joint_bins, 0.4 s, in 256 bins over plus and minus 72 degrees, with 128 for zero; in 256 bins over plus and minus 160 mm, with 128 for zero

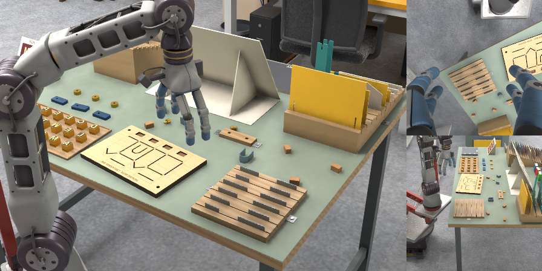R joints 30 -5 77 0 108 -121, 608 -175 1123, 1 -1 -100, -1 100 -1, 116, tips 18 -66 147, 18 66 147, -18 66 147, -18 -66 147. Torso joints 111. Base. Camera 124 -1143 1758, 41 74 -53, 87 -50 -3

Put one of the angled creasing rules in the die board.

104 125 142 126 113 149 182 128 134 128 128 117 128 128 117 128 128 139 128 128 128 128 128
